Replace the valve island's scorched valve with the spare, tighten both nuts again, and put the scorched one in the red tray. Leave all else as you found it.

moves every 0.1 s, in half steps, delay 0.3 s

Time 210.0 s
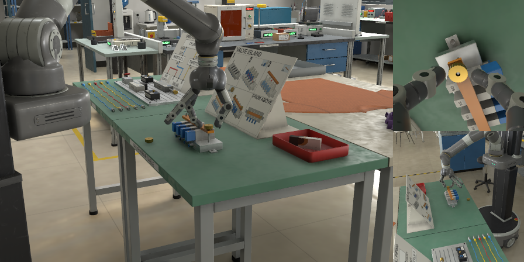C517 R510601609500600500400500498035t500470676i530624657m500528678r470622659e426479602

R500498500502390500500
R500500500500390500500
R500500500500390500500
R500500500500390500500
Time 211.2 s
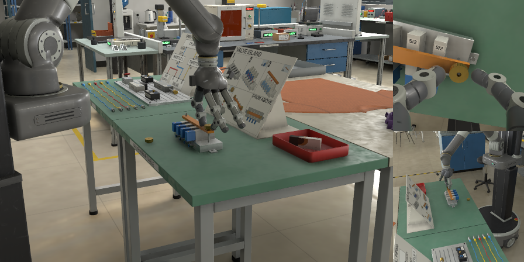C517 R510601609500600500580500440035t500470676i530624657m500528678r470622659e447462578

R500500498500392502500
R500500500500392502500
R500500500500392500500
R500498500500390500500
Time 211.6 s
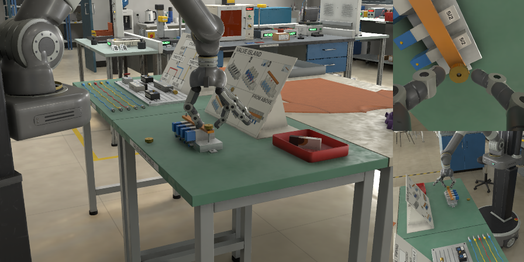C517 R510601609500600500598500520035t500470676i530624657m500528678r470622659e454460571

R500500500500390500500
R502500500500392500500
R500500500500392500500
R500500500500390500500
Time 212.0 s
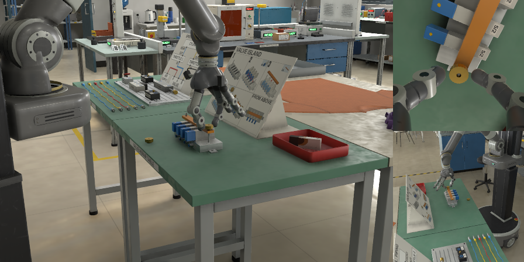C517 R510601609500600500549500587035t500470676i530624657m500528678r470622659e459460564

R500500498500390502500
R500500500500392502500
R500500500500392500500
R500500500500390500500
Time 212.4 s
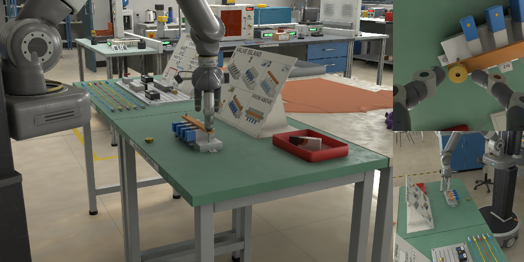C517 R510601609500600500477500597035t500470676i530624657m500528678r470622659e465461557

R500500500500400500500t500505500m500496500r500503497
R500500500500436500500t500512500m500489500
R500500500500472500500t500512500m500489500
Rt500501500m500499500r500503497
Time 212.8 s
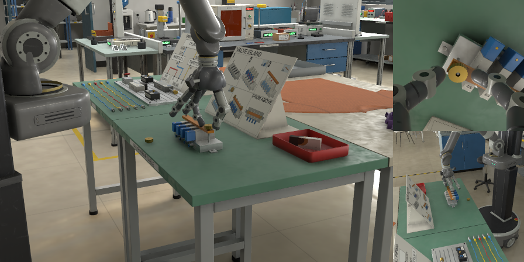C517 R510601609500600500412500548035t500470676i530624657m500528678r470622659e471462551

Rt500503498i500498502m500495497r500502498
R498502500t500506496i500493506m500489495r500498502
Rt500509496m500486495r500494505
R500500500500512500500i500492506m500488496r500492506
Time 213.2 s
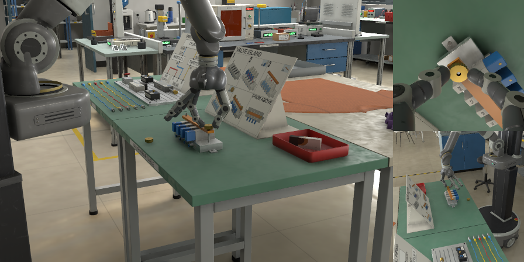C517 R510601609500600500404500528024t500476677i530624657m500523679r470621660e471463550

R500500500500552500500t500510497i500492506m500487496r500492506
R500500500500592500500i500492506r500493505
R500500500500608500500i500492505r500493504
R500500500500610500500i500492505
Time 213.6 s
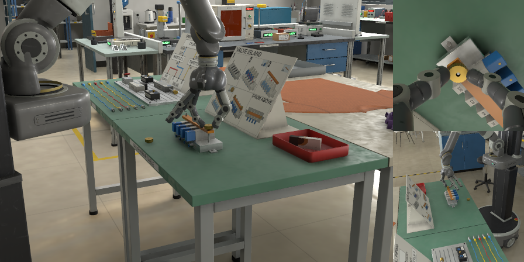C517 R510601609500600500407500537021t500477675i530616664m500521677r470614666e470462551

R500500500500610500500i500492505r500495503
R500500500500610500500i500492505r500493504
R500500500500610500500
R500500500500610500500
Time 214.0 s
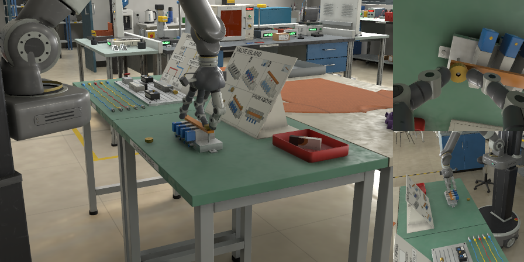C517 R510601609500600500464500593020t500478675i530606670m500521677r470606671e465461558

R498500500500610500500
R500502500500610500500i500499500r500498501
R500502500500610500500
R500500500500608500500i500499500
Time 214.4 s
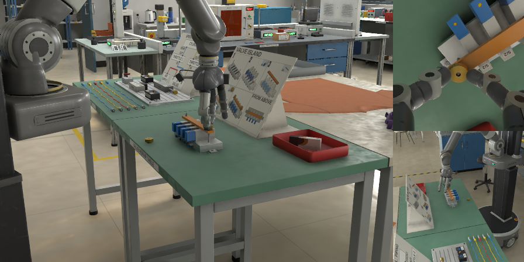C517 R510601609500600500546500589020t500478675i530600675m500521677r470600674e459460564

R500502500500608500500i500497501r500498500
R500502500500610500500i500496501m500486495
R498500500498610500500i500497501r500498501
R498502500498610500500r500498501
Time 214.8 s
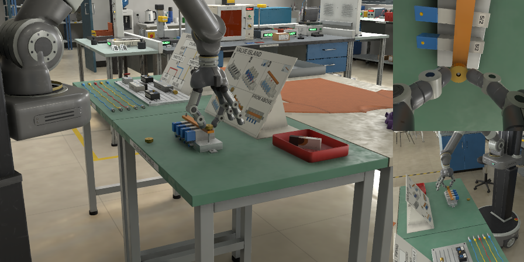C517 R510601609499600500599501514020t500478675i530598675m500521677r470598675e454460571

R498502500500610498500
R498502500500610498500t500505499i500501500m500490497r500500499
R500502500500610500500t500503499i500504498m500493498r500504498
R500502500500608500500i500509496m500494498r500509496
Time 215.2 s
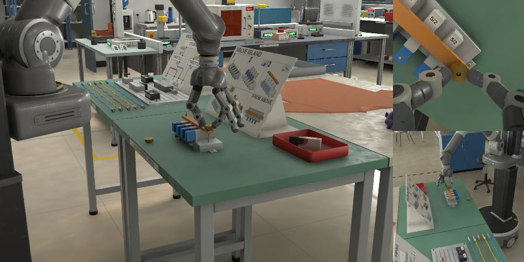C517 R510601609500600500575500434019t500479675i530595676m500521677r470595676e447462578

R498502500498608500500t500503499i500510495r500510495
R498502500498610500500i500509495r500509495
R500502500500610500500i500506496r500506496
R500504500500610500500i500504497r500504497
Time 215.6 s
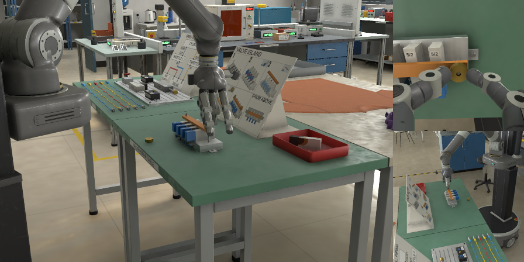C517 R510600609500600500501500400019t500478675i530603672m500521677r470603673e440466586

R500502500500610500500i500503498r500503498
R500502500500610500500
R500504500500610500500
R500504500498600500500t500502499m500496499
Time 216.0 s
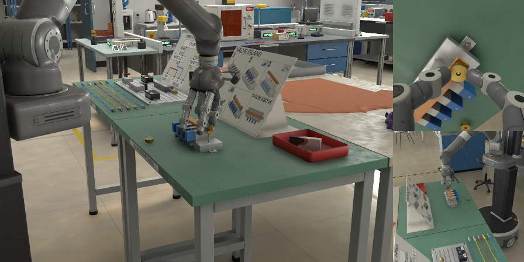C517 R510600609500600500425500434019t500478675i530609668m500520677r470609668e433472594

R500502500498564500500t500501500m500499500r500499500
R500504500500528500500t500499500i500499500m500501500
Rt500497500m500502500
Rt500496500m500504500
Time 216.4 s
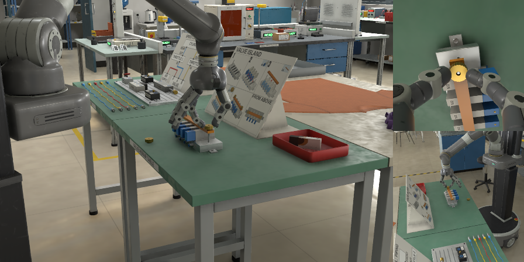C517 R510600609500600500400500494019t500478675i530610668m500520677r470610668e426479602

Rt500494500i500501499m500505500r500501500
Rt500494500i500507496m500506500r500507496
Ri500509495m500503500r500511492
R498494500500498500500i500509494m500502501r500510492
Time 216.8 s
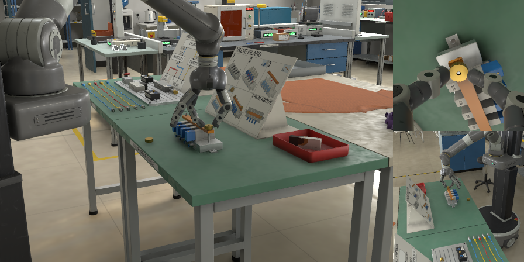C517 R510601609500600500400500501027t500474675i530609668m500524677r470609668e426480602

R498484500500492500500i500508493r500509493
R494472501500478500500i500506494r500505497
R485464506500460500500i500505496r500503498
R467472513500440500500t500497501i500503498m500502500r500501499
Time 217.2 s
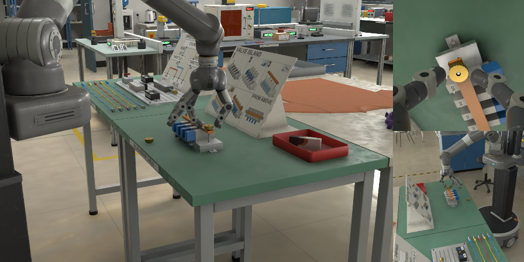C517 R510599609500600500400500498035t500470675i530619661m500528678r470621660e426478601

R446492522500422500500
R426510529498412502500
R415522535498404500500t500499500
R413530536500402500500
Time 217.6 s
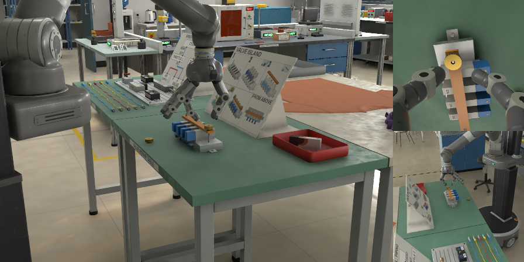C517 R505594611501600500407501463037t500469676i530625657m500529678r470624658e423469595

R411532536500402502500
R411530536500400502500
R409530536500400500500
R416530533500406500500
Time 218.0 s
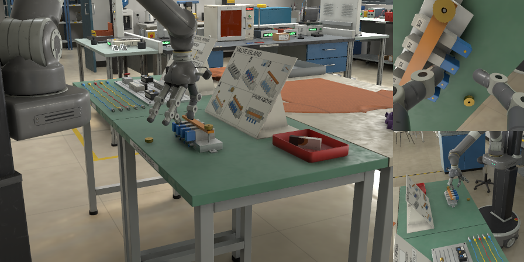C517 R486599619500600500456500410040t500467676i530625657m500530678r470624657e418463591

R426534529500416502500
R446532522502434502500
R470524511502458500500
R485514506502478500500
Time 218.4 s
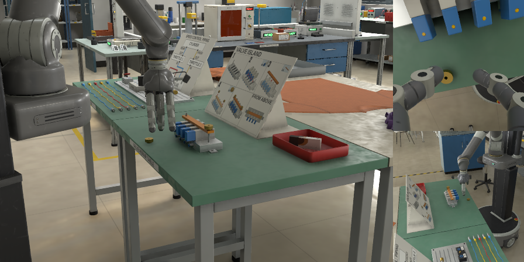C517 R465607627500600499536499407040t500467676i530625657m500530678r470624657e416462589

hold
R500502500
hold
hold
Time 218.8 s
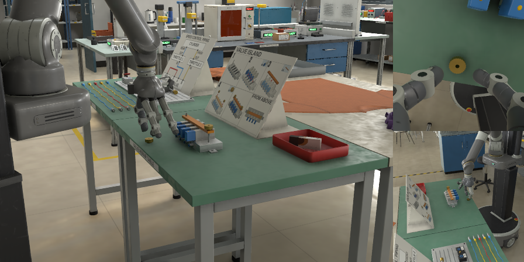C517 R461611629500600500556500417040t500467676i530625657m500530678r470624657e417462590

R500508500
R502518500498500500500
R502528500
R500530500t500505500m500495500
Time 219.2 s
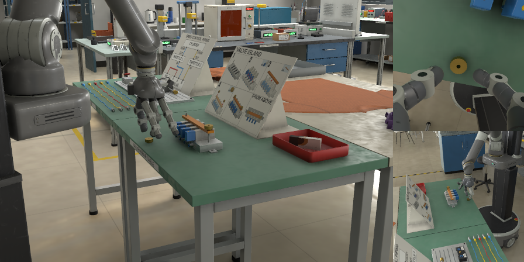C517 R461611629500600501555500417040t500467676i530625657m500530678r470624657e418463590

R500522498t500512500m500487500
R500512500t500512500
R500504500t500512500m500489500
Rt500503499i500499501m500496498r500499501
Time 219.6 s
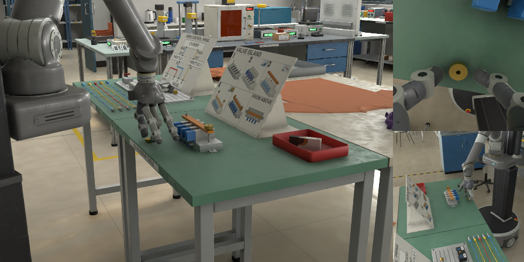C517 R461618629500600499555499417031t500471676i530625657m500526678r470624657e419466593

Rt500505497i500496504m500490495r500494505
Rt500507496i500493506m500486493r500493506
Ri500491508m500487495r500492506
R502494498t500509497i500490507m500487496r500492506
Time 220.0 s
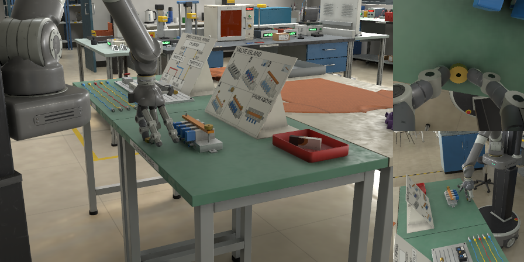C517 R461618629500600500555500417022t500476677i530624657m500522679r470624657e419466593

R502486500i500493505r500492506
R500468500i500493504r500492505
R498452500500498500500i500492505r500492505
R500442500500490500500i500492505r500492505
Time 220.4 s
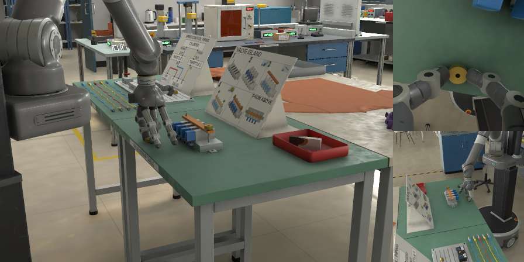C517 R461617629500600500555500417021t500476676i530611668m500520678r470613666e419466593

R506440503500480502500i500492504r500492505
R511448508500456502500r500492504
R516460513498432500500i500496502r500493504
R520472515498412500500i500495502r500494503
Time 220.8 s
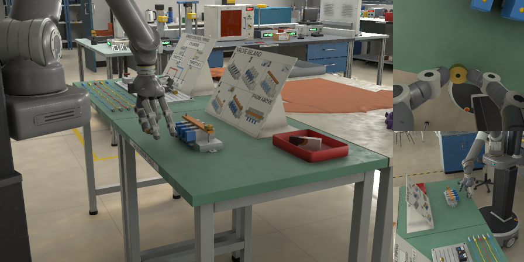C517 R461607629500600500560500420021t500476676i530604672m500520678r470605671e417459586

R522478516500400500500
R524480516500396502500
R524480516500394502500
R524484516500394500500
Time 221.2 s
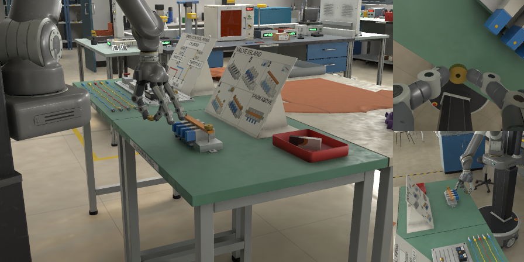C517 R465599632500600499593499464021t500476676i530597675m500520678r470596676e423456581

R524484516500396500500
R522486516500396502500
R524488516500396502500
R524488516500396500500
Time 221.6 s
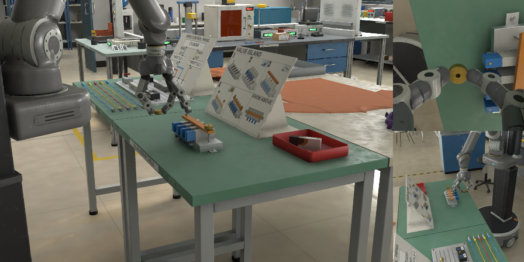C517 R470595635500600500590500544021t500476676i530595676m500520678r470595676e432455577

R523488518502394500500
R522490516502394500500
R524492516500396500500
R522494516500398500500
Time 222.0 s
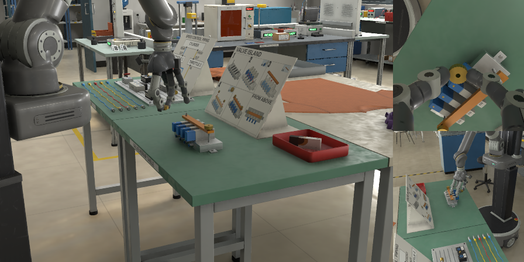C517 R475592639500600500531500595021t500476676i530595676m500520678r470595676e441456575

R522494516500400500500
R524494516500400500500
R522498516500400500500
R522498516500400500500
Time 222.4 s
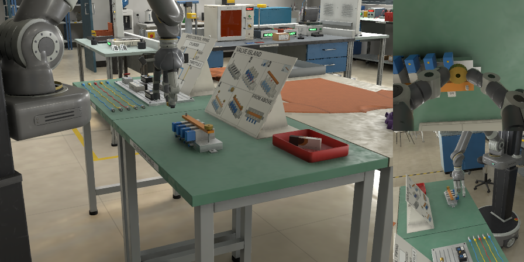C517 R481590643500600500445500583021t500476676i530595676m500520678r470595676e450459572

R522498516500400500500
R524500516502400500500
R522504516502400500500e544530489
R522506516500404500500e549534488
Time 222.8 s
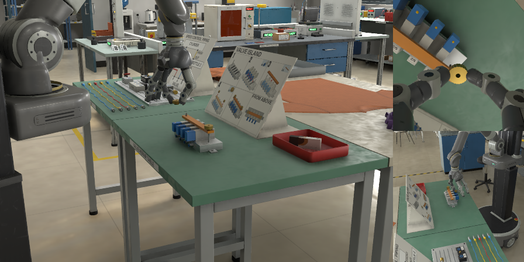C517 R485589647500600500402500521021t500476676i530595676m500520678r470595676e458464571

R520510513500410500500
R516520511500426500500
R511530508502452500500
R505528505502474500500
